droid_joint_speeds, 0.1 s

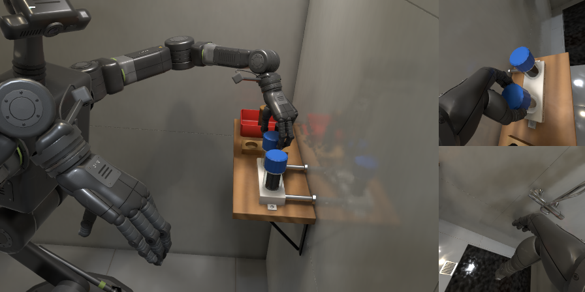R joints 128 77 -75 119 -88 98 -138, 401 -339 275, 0 0 -100, 100 0 0, 96, tips 15 -12 123, 21 106 124, 4 106 125, -13 107 122, -28 104 102. L joints 107 56 -89 83 107 -64 -22, 587 279 122, 0 0 -100, -68 73 0, 50, tips 23 -13 125, 23 -80 125, 5 -78 126, -10 -43 55, -22 -42 51. Torso joints 192. Base. Camera 592 -729 688, -14 85 -52, 98 19 6

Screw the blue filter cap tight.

[0.00, 0.00, 0.00, 0.01, 0.00, 0.00, 0.00, 0.00, 0.000, 0.000, 0.000, 0.000, 0.000, 0.000, 0.000, 0.000, 0.000, 0.000, 0.000, 0.000, 0.000, 0.000, 0.000, -0.10, -0.10, 0.14, -0.26, 0.26, -0.28, -0.70, 0.63, -0.009, -0.001, 0.000, 0.000, 0.000, 0.000, 0.000, 0.000, 0.000, 0.000, 0.000, 0.000, 0.000, 0.000, 0.000, 0.000, 0.000, 0.000, 0.00]
